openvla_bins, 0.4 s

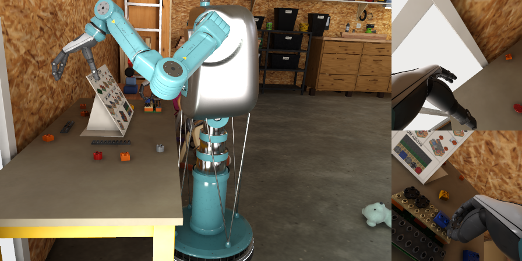R -290 -199 2023, -6 95 31, -99 -2 -13, 24, tips 14 27 124, 21 66 125, 4 66 125. L -374 -171 1060, -5 95 30, 98 -1 18, 96, tips 15 12 123, 21 -106 124, 4 -106 125. Base. Camera 1223, 5 -95 -31

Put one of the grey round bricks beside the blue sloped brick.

127 136 130 128 128 128 22 130 135 125 127 124 126 128 125 126 128 128 128 128 128 128 255 128 128 128 128 128 128 128 128 128 128 128 128
